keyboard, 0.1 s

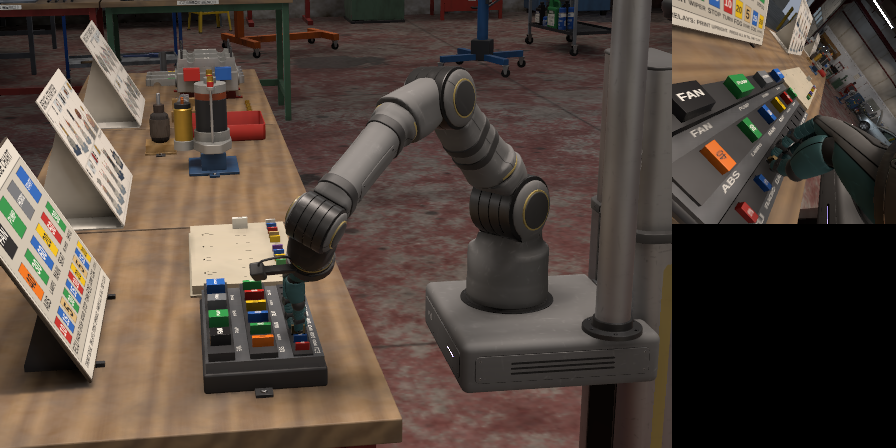R -62 584 1472, 1 100 6, -19 -6 98, 0, tips 12 33 104, 20 46 105, 4 45 105. Base. Camera 628, 0 29 96, 100 1 0

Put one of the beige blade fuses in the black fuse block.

> f2
